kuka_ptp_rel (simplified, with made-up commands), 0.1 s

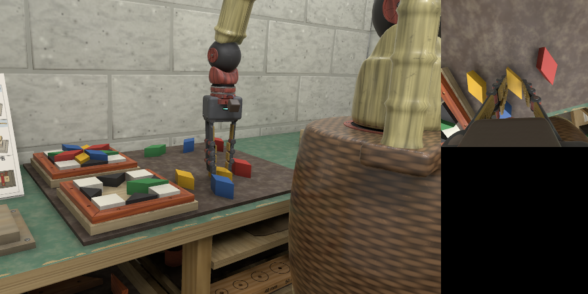R joints 4 13 44 104 0 18 22, 487 -28 914, -1 0 -100, -44 -90 0, 34. Torso joints 343. Base. Camera -138 673 1186, 65 -73 -23, -74 -67 5

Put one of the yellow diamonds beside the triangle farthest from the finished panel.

PTP_REL {A1 -0.13, A2 -1.47, A3 -0.76, A4 0.78, A5 -0.02, A6 1.45, A7 0.15}
GRIP(24.9)
